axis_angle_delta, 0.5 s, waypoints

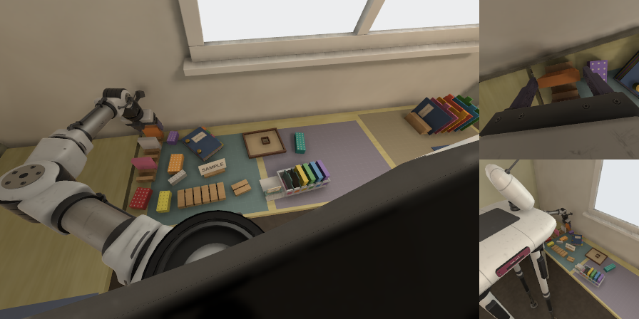R 898 161 74, 32 -9 -94, -27 -96 0, 88. Base. Head -20 56. Camera 237 -25 648, 52 -19 -83, -35 -94 0

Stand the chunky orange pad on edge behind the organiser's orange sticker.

position: 0.0 0.0 -0.3; rotation: 0.06 -0.10 0.99 0.5; gripper: 8.5
